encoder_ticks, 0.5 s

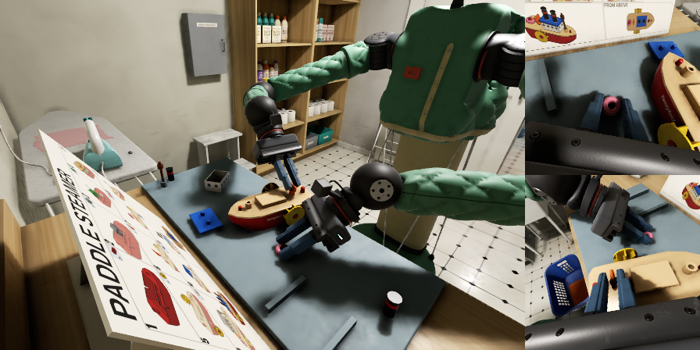R joints 68 32 -70 93 -86 52 -30, 855 59 983, 13 76 -63, 98 -17 0, 15. L joints 65 44 -72 94 -128 42 26, 965 163 925, 67 -40 -63, -51 -86 1, 28. Torso joints 685. Camera 1235 442 1300, -53 -70 -48, -80 60 1
2817,2409,1249,3111,1067,2637,1712,15,2786,2544,1224,3119,590,2530,2345,28,685

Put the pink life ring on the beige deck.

2831,2433,1255,3132,1063,2643,1743,25,2811,2550,1223,3137,602,2552,2357,22,685
